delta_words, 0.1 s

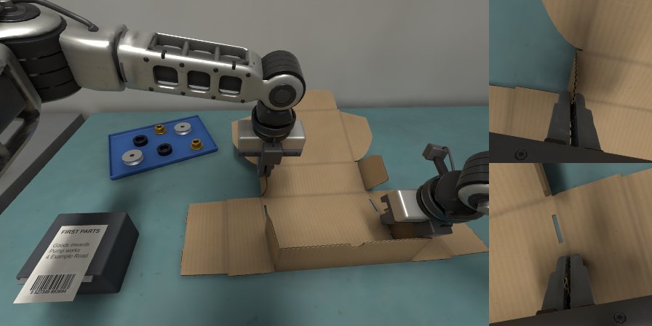R 293 390 265, -2 92 39, 100 2 2, 3. L 41 328 342, -3 98 19, 100 2 4, 4. Base. Head 12 42. Camera 408, 0 67 74, 100 0 0

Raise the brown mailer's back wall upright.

R right 1 down 9 near 1 tipnear 1 cw 1 tipright 1 open 1 L right 6 down 8 near 36 tipaway 1 cw 1 tipright 1 open 1 B500500500
